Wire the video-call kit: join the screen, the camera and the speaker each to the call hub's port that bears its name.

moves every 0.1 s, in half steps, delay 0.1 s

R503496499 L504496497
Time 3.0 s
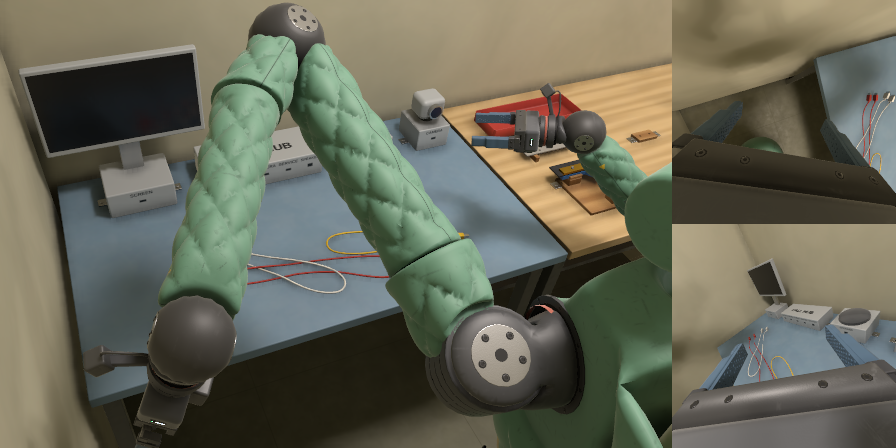C543 R582687528404517523526515595110e726757481 L451683355466593517512486598110e487611466

R503494499 L503494499
R502484496e498488499 L501484498e513496515
R502472496e498474499 L501472498e511482514
R502458496e498462499 L502458496e512468512
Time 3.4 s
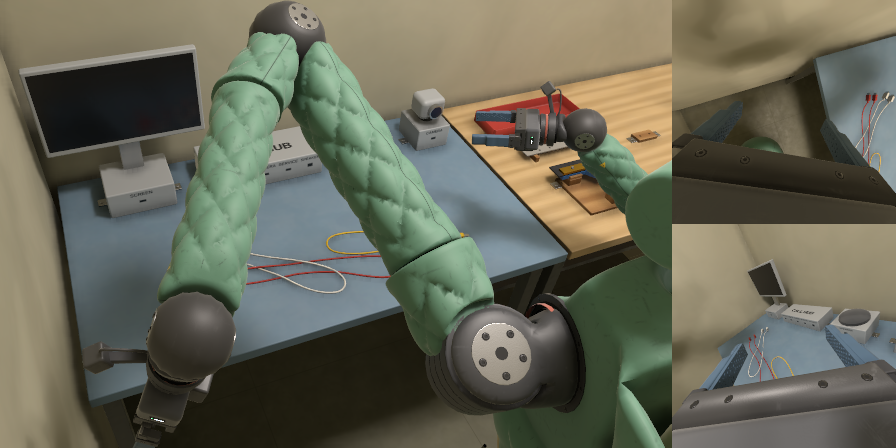C543 R582685528404517523526515595110e726756482 L451680355466593517512486598110e487611466

R504450497e496458503 L504450495e515466514
R503442499e494454508 L504442497e517464515
R503448499e496456505 L503448499e516468517
R503452499e497456501 L503452499e515466516
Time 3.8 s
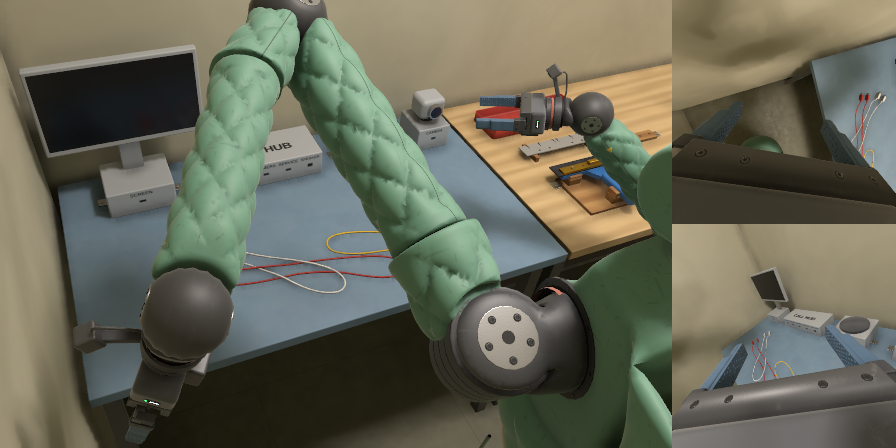C543 R582675528404517523526515595110e726747482 L451670355466593517512486598110e487601465

R501456498e499458497 L504456497e513466515
R502456496e498458499 L502456496e511466514
R502454496e498458499 L502454496e513466515
R504454497e498458499 L504454497e513466515
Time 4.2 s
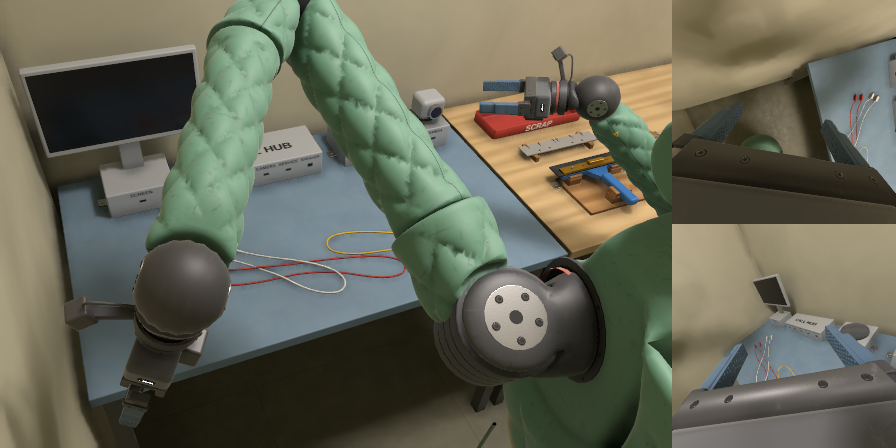C543 R582666528404518523526515595110e725737482 L451661355466593517512486598110e487592466

R503454499e497458501 L504452497e515466516
R503456499e497458501 L503454499e515468516
R503454499e498458499 L503454499e515468516
R504454497e498458499 L504454497e513466515
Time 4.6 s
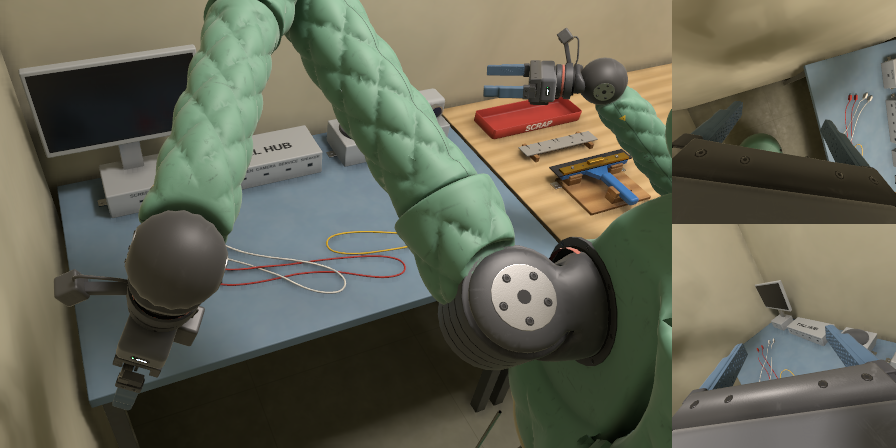C543 R582657528404518523526515595110e725728482 L451652355466593517512486598110e487583465

R502452496e497456501 L502454496e513466515
R502458496e499460497 L502460496e513468515
R504470497e502466492 L504470497e510474516
R504484497e501482494 L503482499
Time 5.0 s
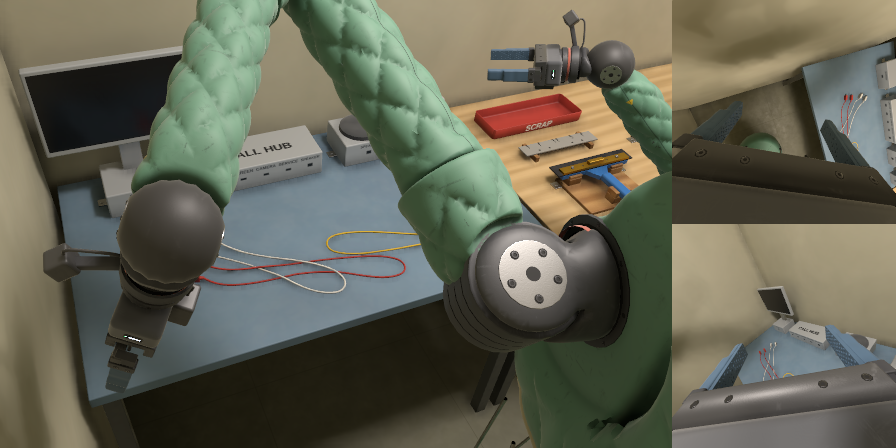C543 R582648528404517523526515595110e726719482 L451644355466593517512486598110e487574465

L503494499
hold
hold
R503496499
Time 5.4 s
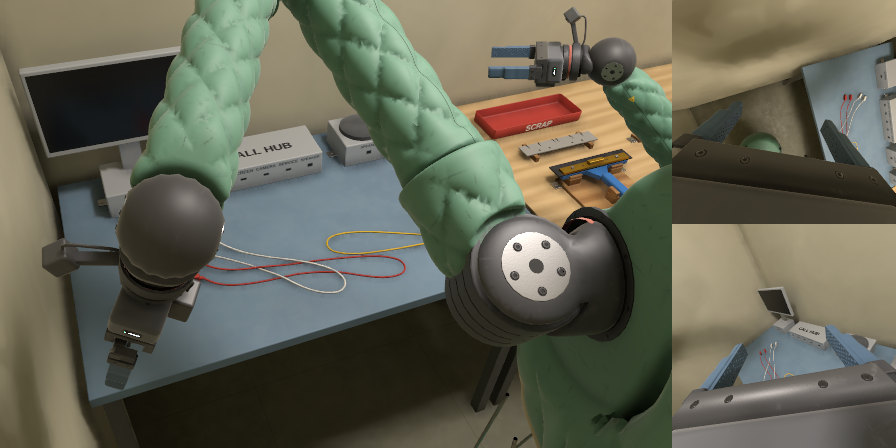C543 R582648528404518523526515595110e726717481 L451643355466593517512486598110e486571465

hold
B503498505
B510494516
B518490529
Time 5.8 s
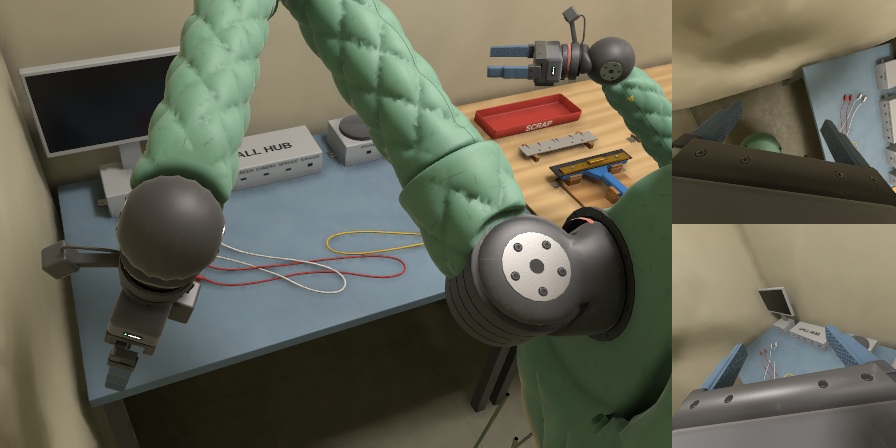C543 R580647528404517522525515596110e726717482 L451643353466593517511486598110e486571465

B525487539
B530484546
L503496499 B531483549
B530484546
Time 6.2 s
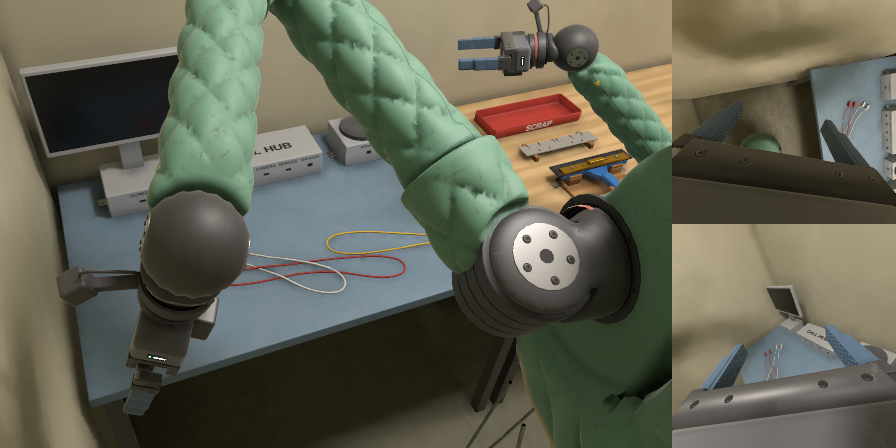C543 R564648535402518511513515598110e715717503 L457643346464593512499487599110e480572462

B525486539
B518490528
B509495515
hold
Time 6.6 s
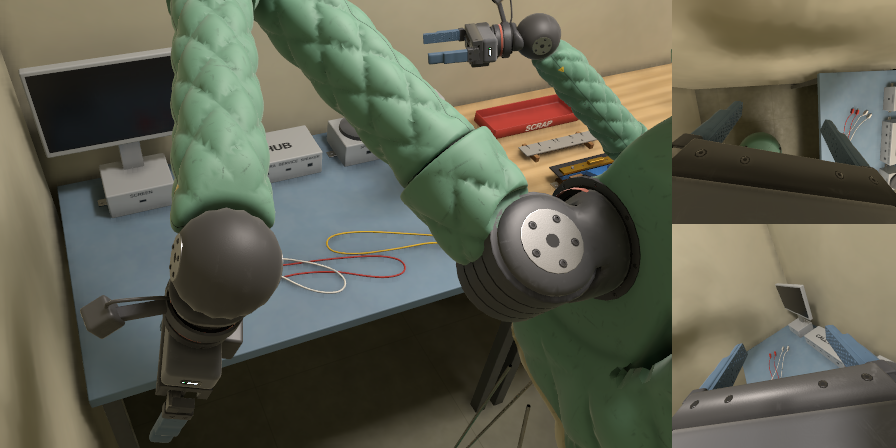C543 R550648538402517501503515599110e702717525 L462643340463593509489486598110e472571455

hold
hold
hold
hold
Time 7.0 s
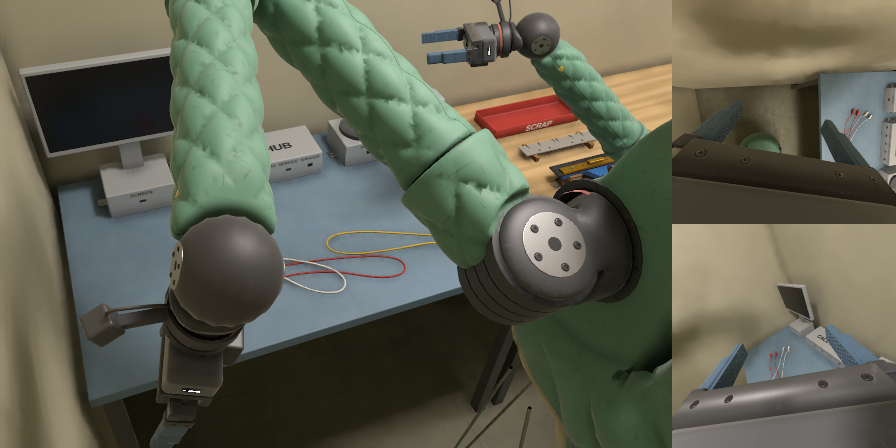C543 R550647537402517500503515599110e701717526 L463643338463593509489486598110e471571454

hold
hold
hold
hold
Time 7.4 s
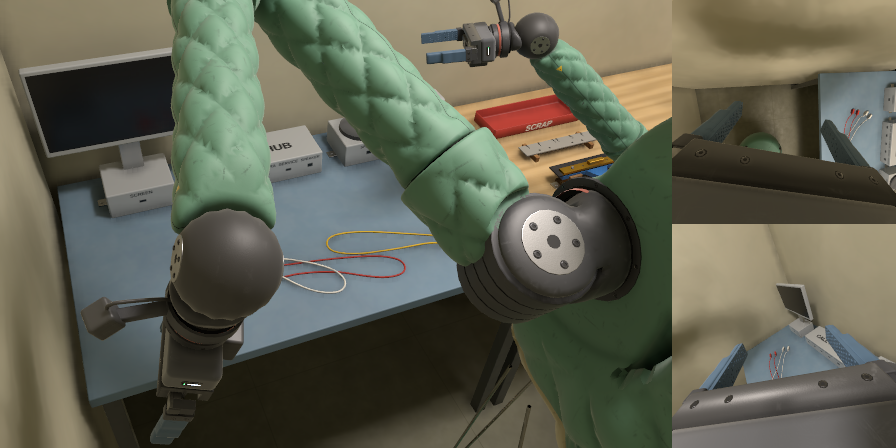C543 R550648538402518500503515599110e701717526 L462643339463593509489487598110e472571455

Re514482511
Re534456525
Re544440532
R504498500e543440532
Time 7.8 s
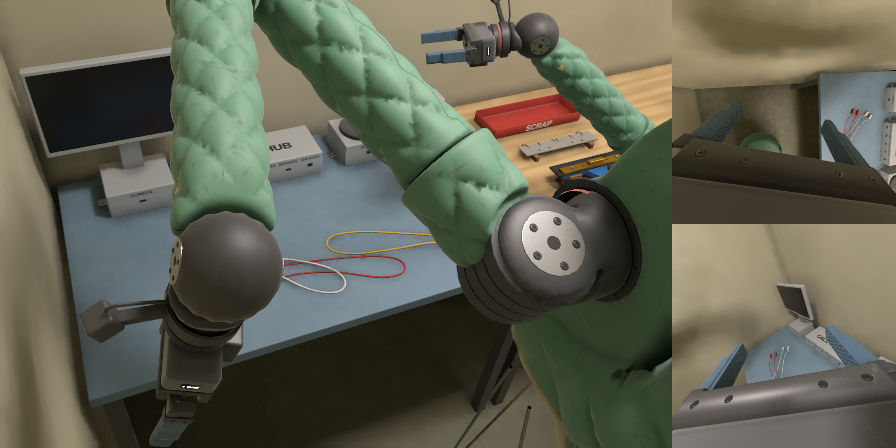C543 R550647538402517501503515599110e705713528 L462643339463593509489486598110e472571455

Re539438530
Re535438528
Re535436528
Re532438526 L503498499
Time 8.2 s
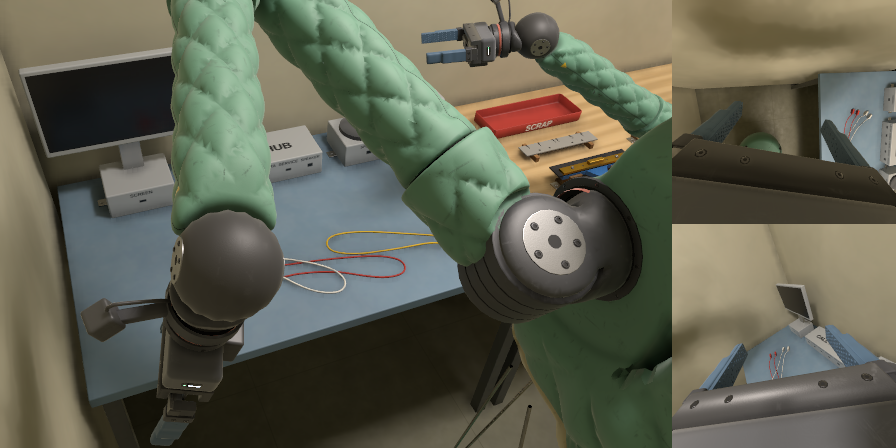C543 R550647538402517501503515599110e714700534 L462643339463593509489486598110e471571455

Re528436525
Re525436521
Re524438520
Re522438519
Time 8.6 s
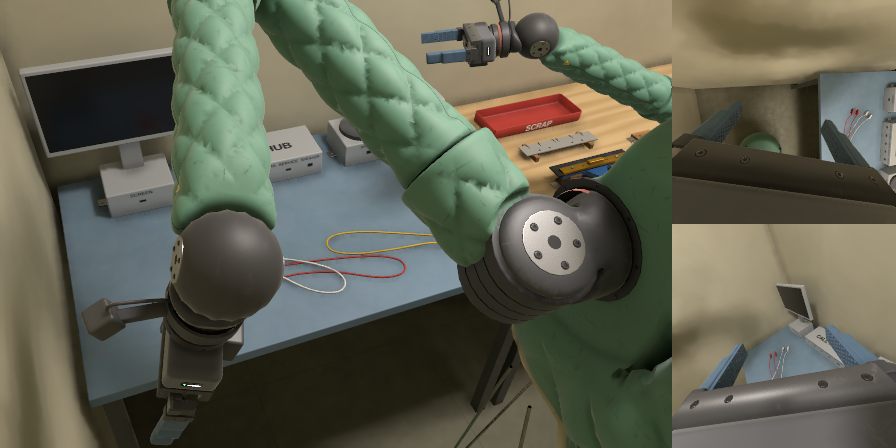C543 R550647538402517501503515599110e720687539 L462643339463593509489486598110e472571455

Re518438518
Re516438517
R495494496500500496460e498448519 L501500503502504501460
R484488492500502487460e470456526 L499502511506512501460
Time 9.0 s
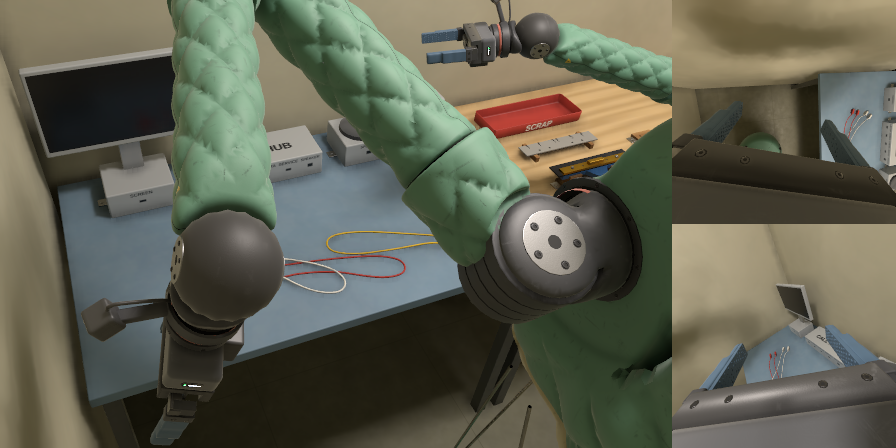C543 R550647538402518501503515599110e725674542 L462643339463593509489486598110e472571455

R458494486501502479460e435470533 L490508531509520500460
R426510478502502477460e398486537 L477520558512524499460
R408530474501504479460e382502534 L466530579513524500460
R405542472501504480470e381510527 L464532589512522499467
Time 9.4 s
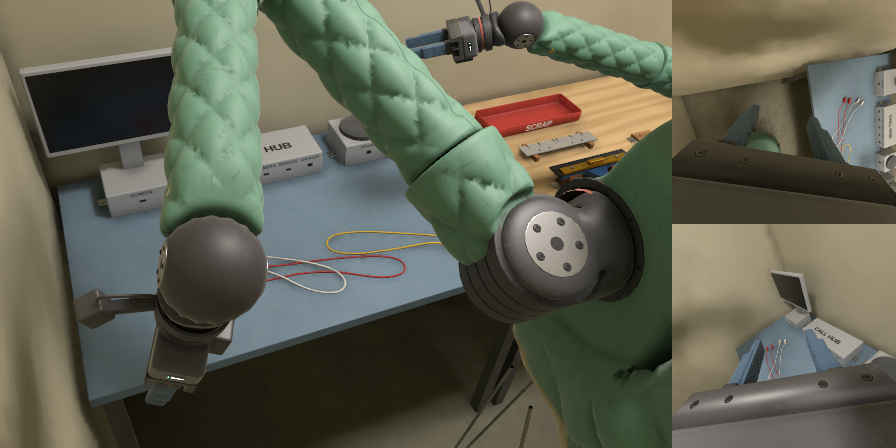C543 R539649535405531502507514599047e713668549 L459646348465592520503480598057e474568456

R407546471502502483500e382514519 L466532590511520501500
R412548471501502485500e386514512 L466530588509518500500
R416548471502502487500e395518505 L469530583509514500500
R416548471502502487500e395518501 L468530585508514502500
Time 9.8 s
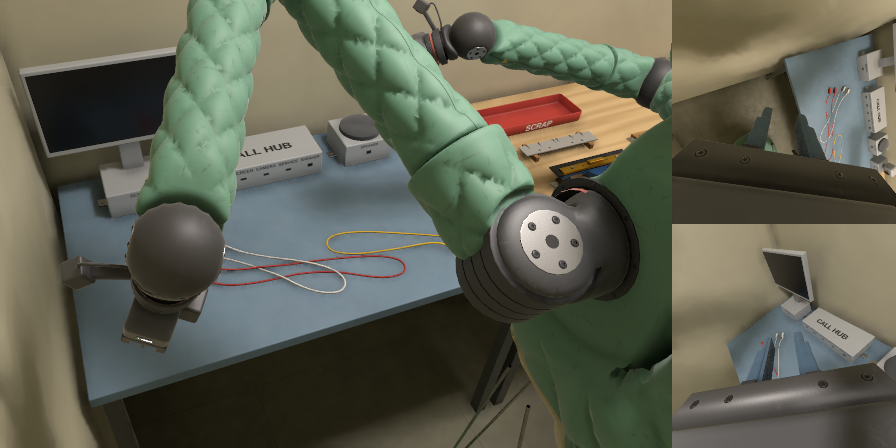C543 R518659530410543504510512599028e689670553 L450654368470590531517473595034e484570467

R414552472502502487500e395518496 L466530586508514502500
R415552475501502489500e400518492 L466530586508514502500
R415556475501502489500e404520487 L466532586508514502500
R417556474501502489500e403516485 L465532587506512501500
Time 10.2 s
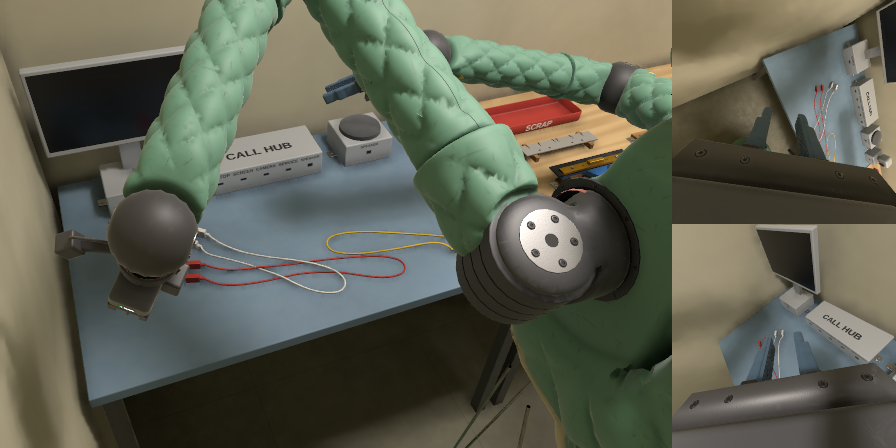C543 R500671524414550505512511599028e667673553 L443661386473588539526468591034e492574476

R417556474501502489500e405514481 L465530587507512499500
R421556475501502489500e408514478 L466530584507512499500
R417558474503502490500e407514473 L466530586508514502500
R419560474503502490500e408516469 L466532584506512501500
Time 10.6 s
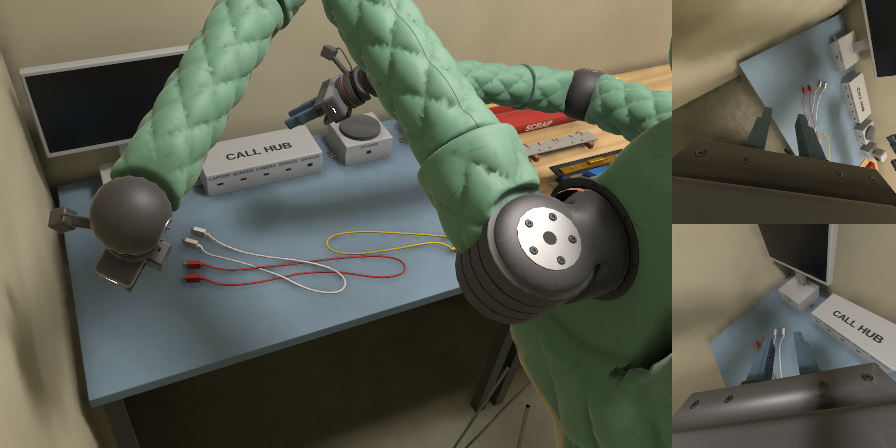C543 R481684519418557506514509599028e648676549 L434669405477586545534463587034e500578483

R421560475500502491500e410516466 L466530584506512501500
R421562475500502491500e409514463 L466530586506512501500
R421562475501502489500e408510460 L466530586508512502500
R424562474501502489500e410508457 L466530584508512502500
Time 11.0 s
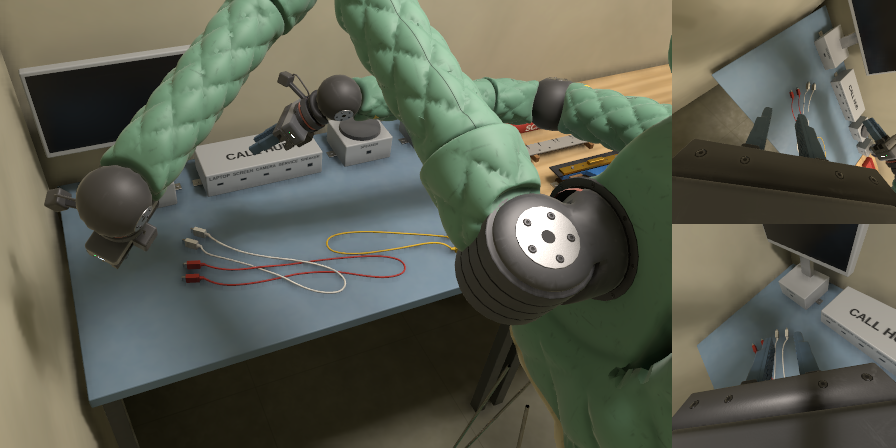C543 R463698514423563508516508598028e629679542 L427676423482584551542460581034e505583488

R424564474501502489500 L466530584506514501500
R424564477501502489500 L466528586506514501500
R429568477501502489500 L466530586509514500500
R429570477502502487500 L467530586509514500500e493528505
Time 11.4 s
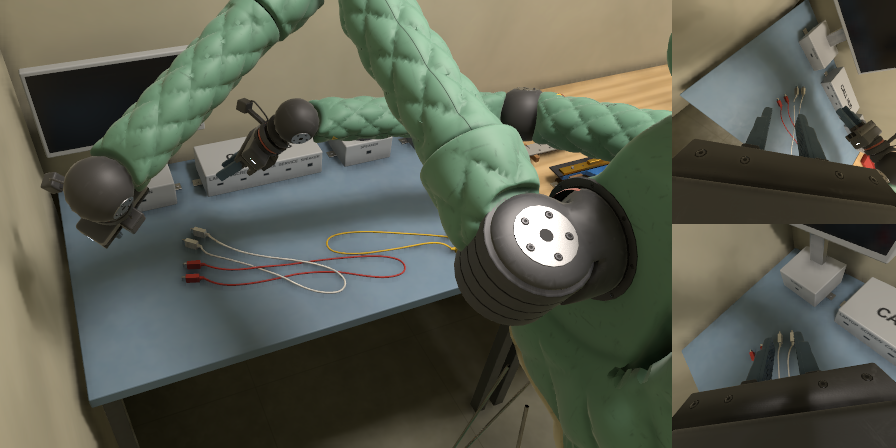C543 R446712510428569508518506598028e611680533 L418684442487581557550456575034e508587491

R431570478502502487500 L468530585509516500500e489526504
R431572478502502487500 L467528586510518503500
R438578481502502486500 L466528584511520501500
R442584481502502483500 L469528583513524500500
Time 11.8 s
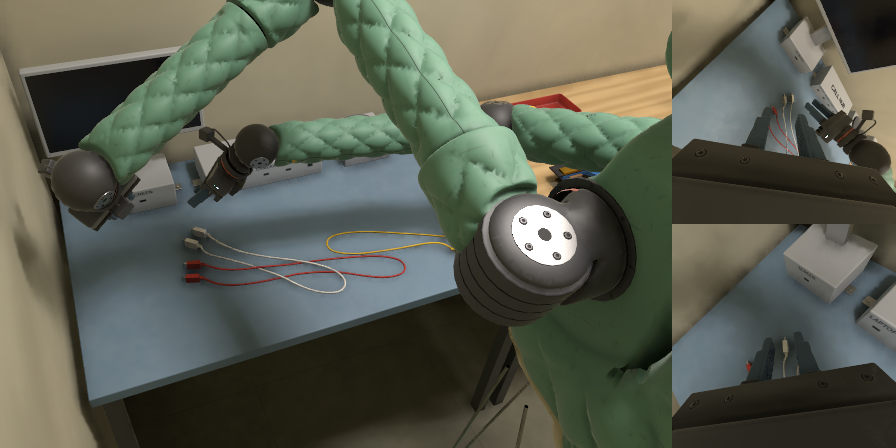C543 R431728505436576510519504598028e594682520 L411691460495577563558451565034e506591492

R457580484502504483500 L477522567513524500500
R477562489501502485500e435492431 L487510540513522502500
R495528497e463488462 L498498517508516502500
R504502502
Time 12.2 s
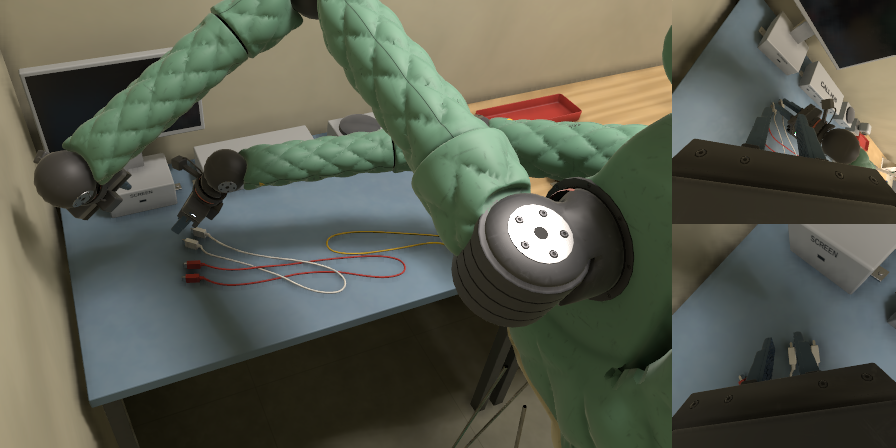C543 R422745503445583511521501598028e580682506 L406696473506571570568446550034e501596491

hold
hold
R502496496 L501498498
L499500497
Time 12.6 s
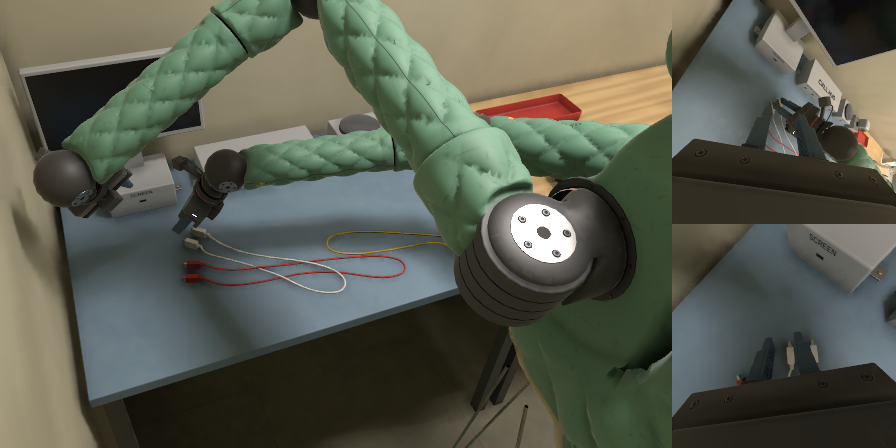C543 R423744503445583511521501598028e579680506 L407695473507571570569446548034e500596490

hold
R504494495 L502496496
R504492495
hold
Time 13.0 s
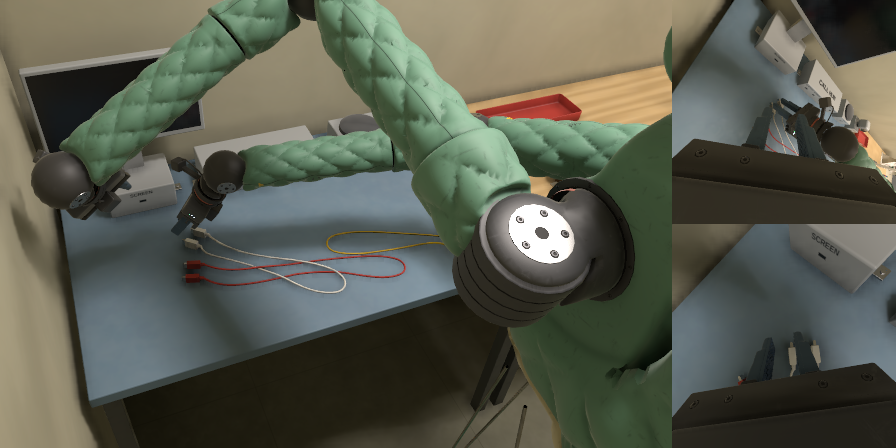C543 R422744502445583511521501598028e579681506 L406696473507571570569446548034e500596490

hold
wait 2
R504494500 L505496498
R510494503 L508496502 B500502500
R513494504 L511496505 B499505500
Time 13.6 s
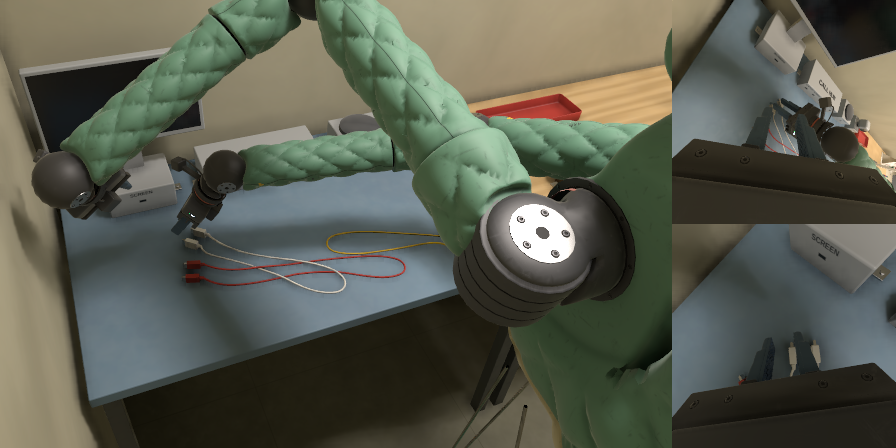C543 R422744502445583511521501598028e579680506 L406695473507571570569446548034e500596490

R514496507 L514496507 B498508500
R516498508 L516496508 B498509500
R522496510 L520496510 B498511500
R524496514 L523496513 B497512500
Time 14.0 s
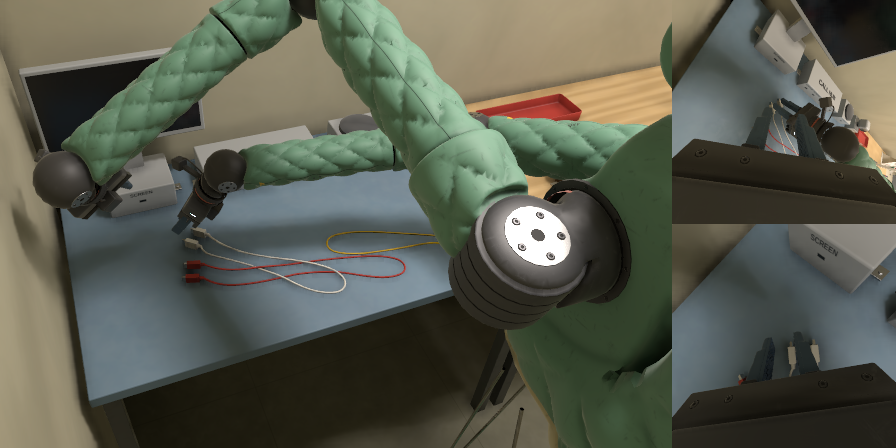C543 R423744502445583511521501598028e579681507 L406695473507571570569446548034e500596490

R527496517 L528496516 B497514500
R528496516 L530494517 B497515500
R529496518 L530496517 B497516500
R528496516 L529496518 B496516500
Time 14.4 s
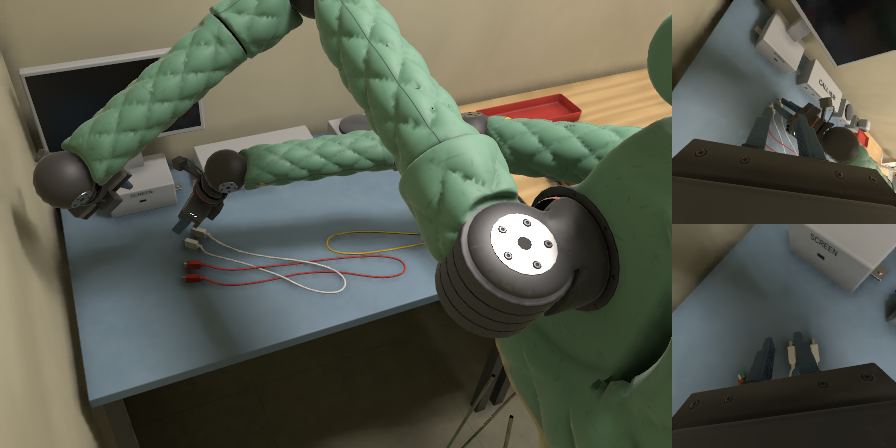C543 R423744503445583511521501598028e579681508 L406695473507571570569446548034e500595488

R529496518 L529496518 B496516500
R530496517 L528496516e516502508 B497515500
R527496517 L528496516 B497515500
R525496517 L525496517 B497514499
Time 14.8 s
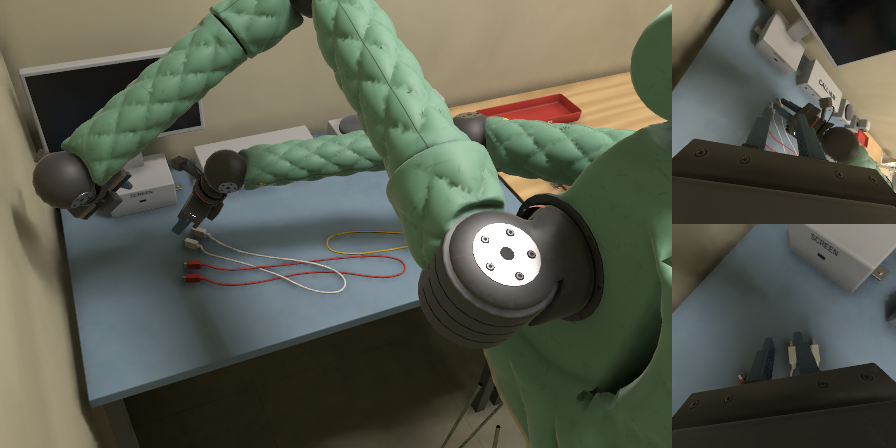C543 R423744502445583511521501598028e579682509 L406695473507571570569446548034e500594487

R523496513 L523496513 B497513499
R522496510 L520496510 B498511500
R516496508 L518496509 B498509500
R513496506 L514496507 B498506500
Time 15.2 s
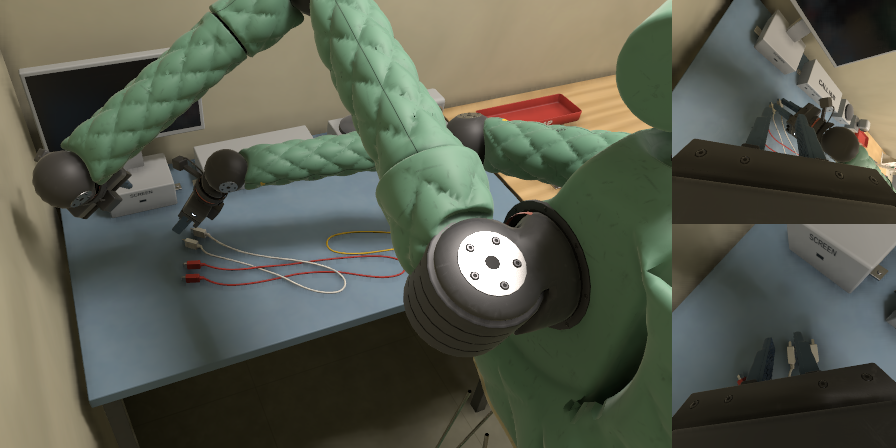C543 R423744503445583511521501598028e579683509 L406695473507571570569446548034e500593485

R511496505 L511496505 B499504500
hold
R504496500
hold
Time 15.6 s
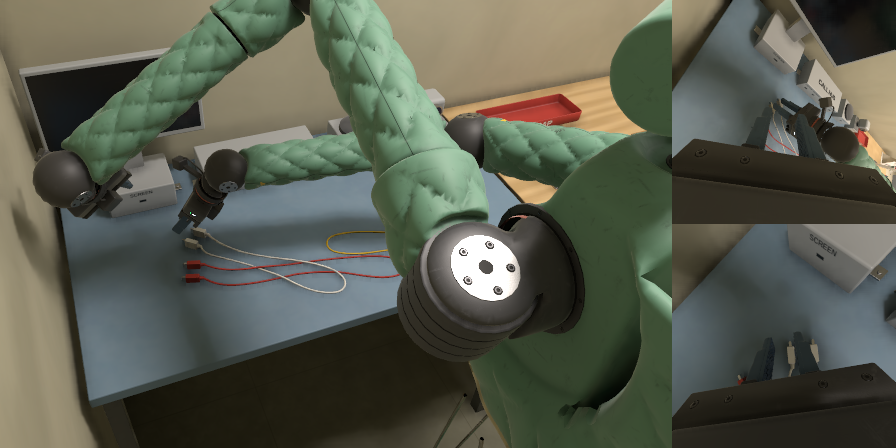C543 R423744503445583511521501598028e579683509 L406695473507571570569446548034e501592485

hold
R499524502501510498500
R497552505502518496500
R498556504502514496500
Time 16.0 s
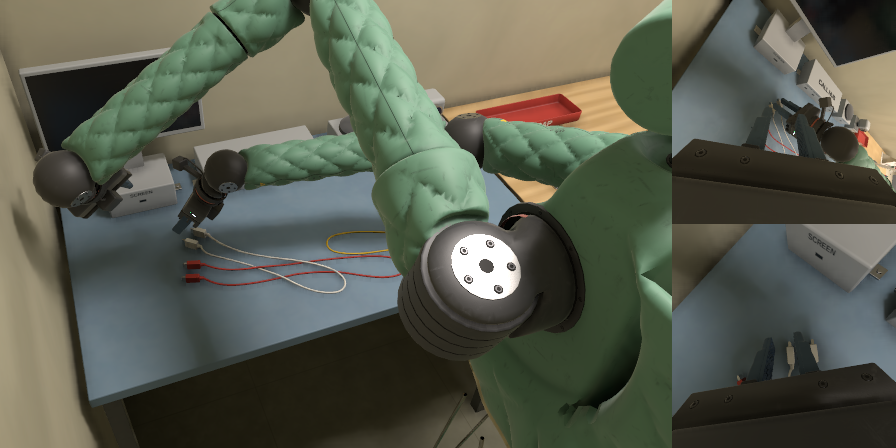C543 R423746503446583513523500597028e578683508 L406695473507571570569446548034e501592484

R499540502500506500500
R504530500
R505520498
R503506499
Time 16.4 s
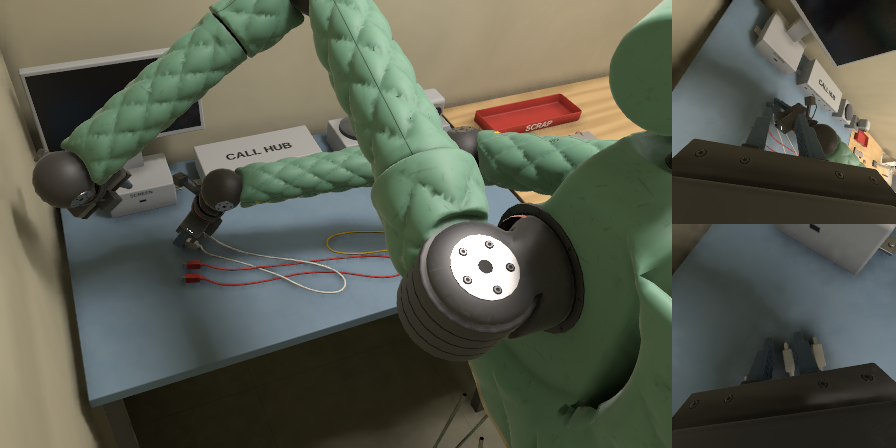C543 R422757504448584516530500595028e576688504 L406695473507571570569446548034e501593485

hold
R503496499
R503496499500500500472
hold
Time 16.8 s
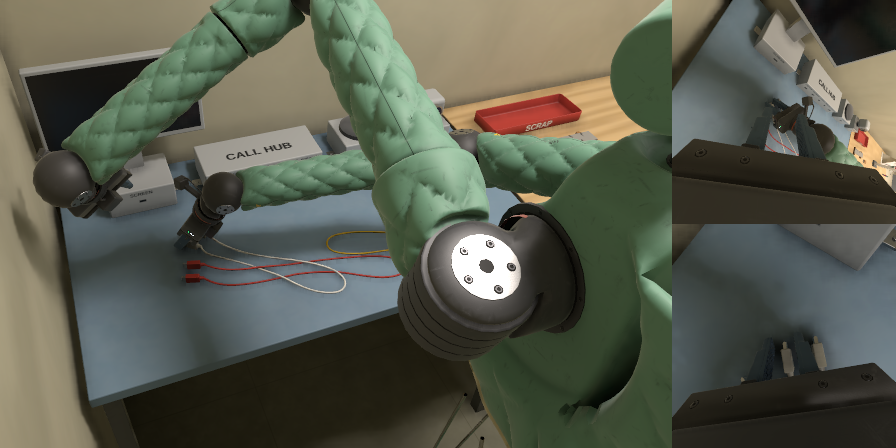C543 R422758504448584516530500595028e576689503 L406695473507571570569446548034e501593485

hold
hold
hold
hold
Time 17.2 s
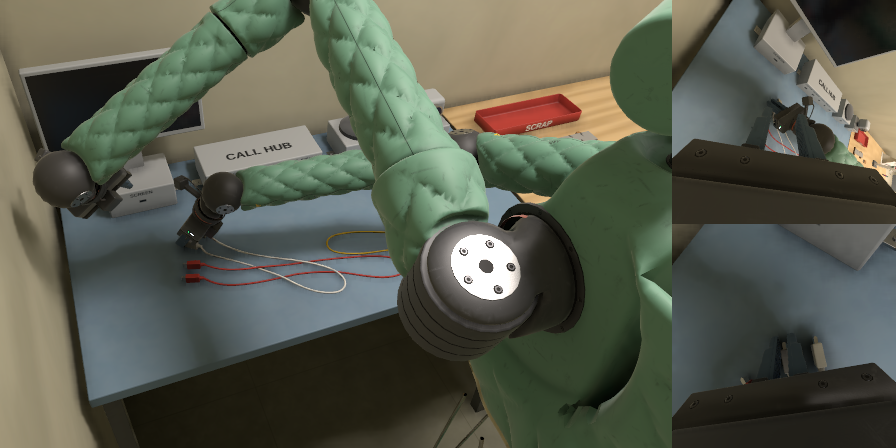C543 R422758504448584516530500595011e576689503 L406695473507571570569446548034e501593485

R504492497 L504498500
R503478495496504503500 L509506500503500499500
R501464494490508506500 L514518498
R500460491483516512500 L520530496503500499500
R500462487477520516500 L523538498504500497500
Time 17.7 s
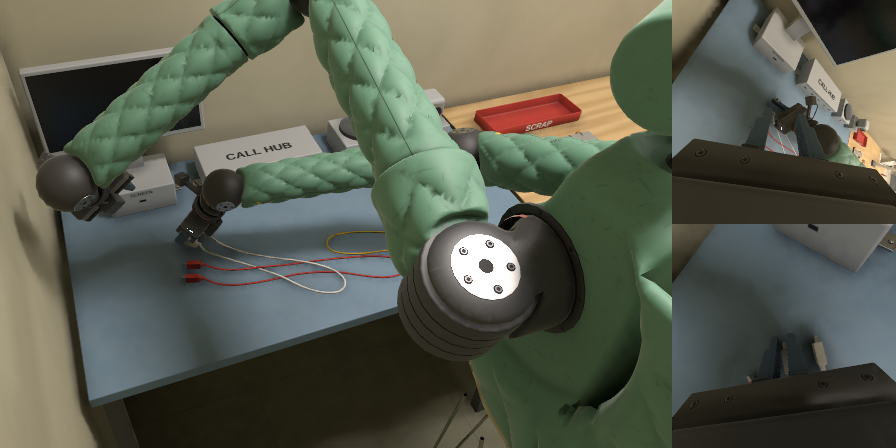C543 R422755503447583515532504595011e577688504 L408698474508570571568445548034e500594485

R500464482473522518500 L523542498
R499466479473524518500 L523544498503500499500
R499470479475524519500 L523544498
R498472477475524519500 L525544499503500499500
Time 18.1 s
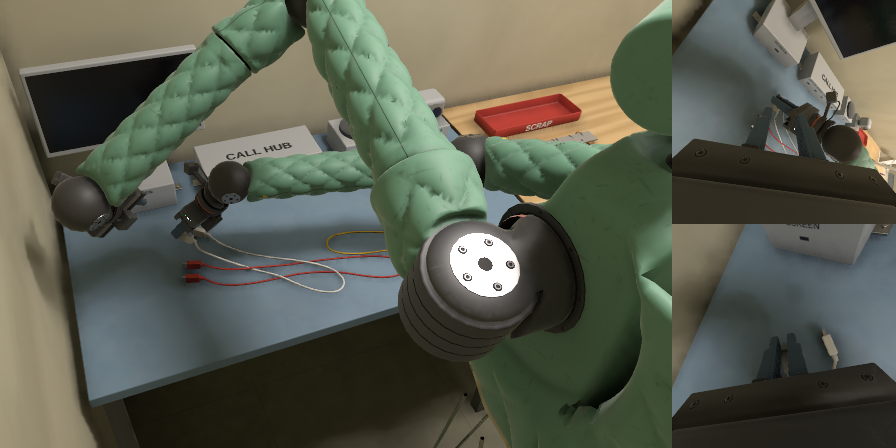C543 R421748501439578510545525586011e581693505 L412707473509569572568443546034e499599486

R498476477475522519500 L524542501
R498476477473522518500 L524544501e491536505
R499480479473524518500 L523544502503500499500
R499482479475524519500 L521542503
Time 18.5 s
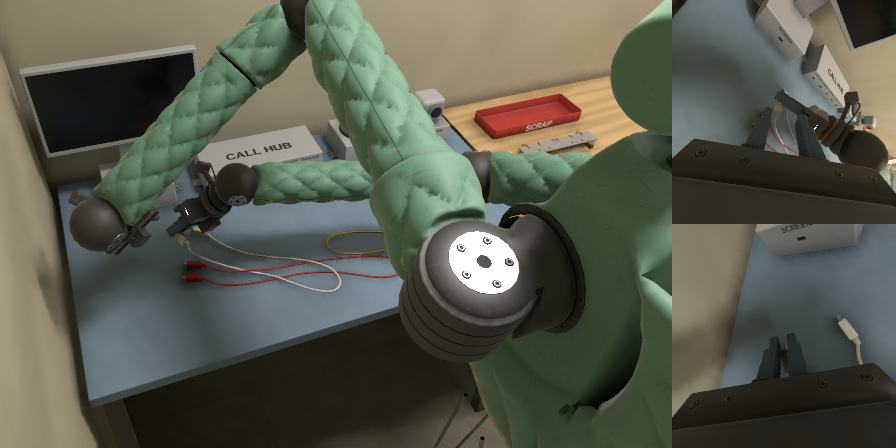C543 R421743496430571507554546570011e585702502 L417717474509568573567442546034e499605487

R499486479475524519500 L522544506501500498500
R499486484475524519500 L522542509503500499500
R499488488473524518500 L523542511503500499500
R499490488473522518500 L520542514503498499500
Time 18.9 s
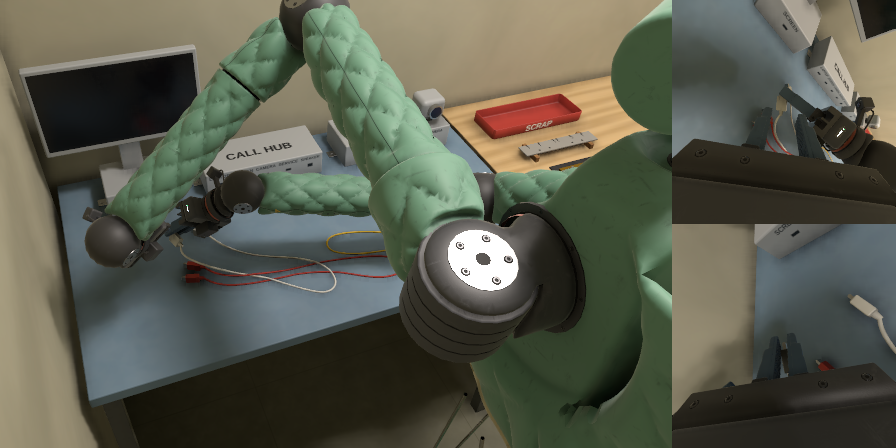C543 R420740492422563507557565550011e589712496 L421727475510566574567440545034e498611488

R499490493479518516500 L514532518
R502492496485516513500 L510522516503500499500
R502496496492510507500 L507512508
L504502502
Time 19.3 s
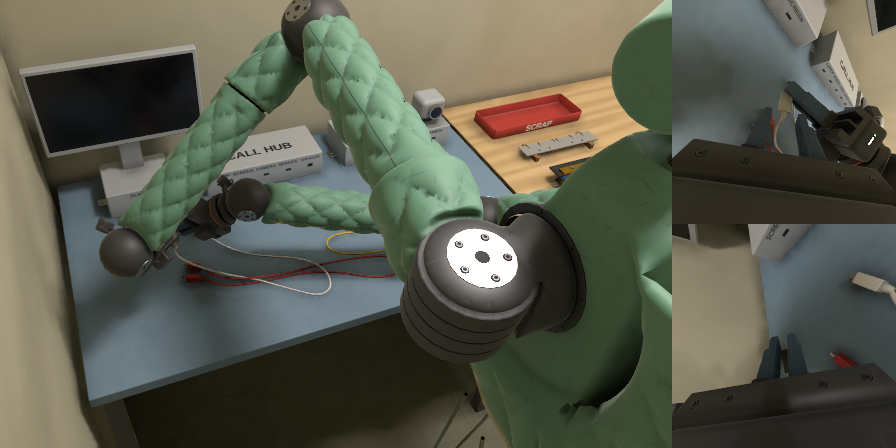C543 R419739491417555509555578531011e591721488 L423734479510565575566439544034e499616489

hold
R503494499
Re491490509
Le489504495
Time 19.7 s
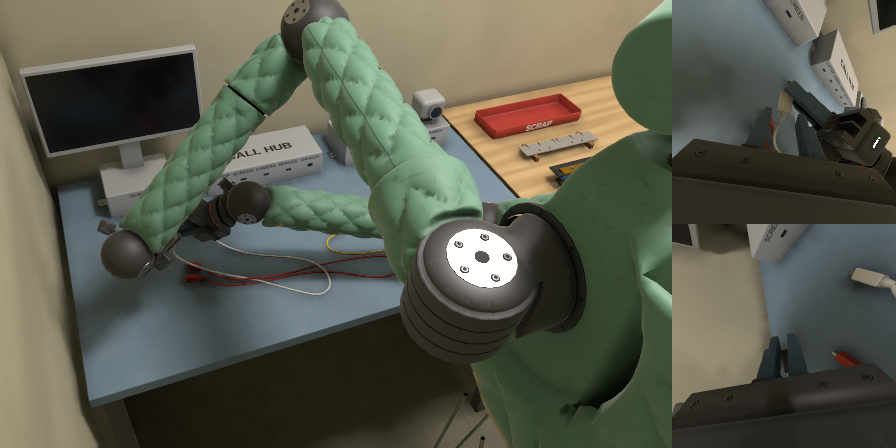C543 R419739491416554510554579529011e591722486 L424735479510565576566439544034e499617489

hold
hold
hold
hold
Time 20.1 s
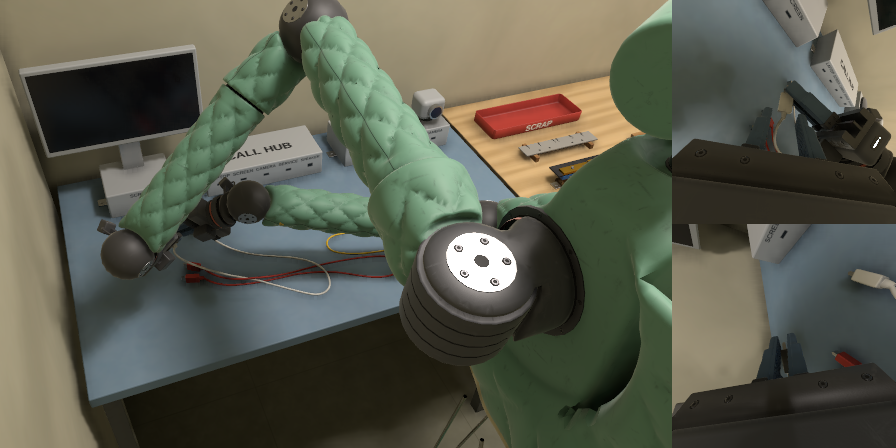C543 R419739491416554510554579529011e591723488 L424735479510565576566439544034e498616489

hold
hold
L505508513
L508518526498500499500
L508520528
